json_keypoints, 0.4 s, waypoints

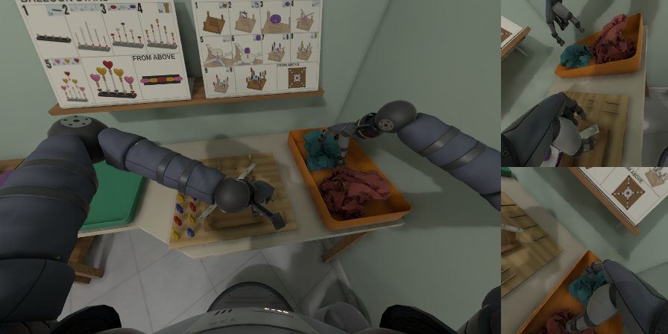R 563 -287 220, 0 1 -100, 95 32 0, 92, tips 15 -7 124, 24 101 125, 6 100 125, -10 40 66, -21 40 60. L 384 -38 140, 0 0 -100, -81 59 0, 23, tips 15 -20 124, 15 -74 125, 6 -43 74, -10 -40 66, -21 -39 60. Base. Head 0 49. Camera 128 -2 631, 66 0 -75, 0 -100 0
{"right": {"points": [563.3, -288.1, 340.4, 510.1, -305.0, 220.3, 616.4, -269.6, 220.5], "thumb": [15.1, -6.6, 124.1], "index": [23.7, 100.7, 125.2], "middle": [6.4, 100.3, 125.2], "ring": [-9.8, 40.2, 66.3], "little": [-21.1, 39.5, 59.8]}, "left": {"points": [384.7, -38.2, 260.4, 367.0, -25.4, 140.4, 401.8, -51.0, 140.3], "thumb": [14.8, -20.3, 124.4], "index": [14.8, -73.7, 125.5], "middle": [6.2, -43.3, 74.2], "ring": [-10.3, -40.3, 65.7], "little": [-21.3, -38.9, 59.7]}, "base": [0.0, 0.0, 0.000], "head": [0.000, 0.853]}

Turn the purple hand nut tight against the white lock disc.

{"right": {"points": [563.9, -286.9, 340.4, 510.4, -304.0, 220.4, 617.1, -268.4, 220.5], "thumb": [15.3, -6.6, 124.1], "middle": [6.4, 100.1, 125.2], "little": [-20.8, 39.5, 60.0]}, "left": {"points": [386.2, -40.0, 231.4, 368.4, -27.5, 111.5, 403.2, -53.1, 111.4], "thumb": [14.7, -20.1, 124.4], "index": [14.5, -73.5, 125.4], "middle": [6.1, -43.5, 74.4], "ring": [-10.3, -40.3, 65.2], "little": [-20.9, -38.9, 59.7]}, "base": [-0.1, 0.0, 0.000]}
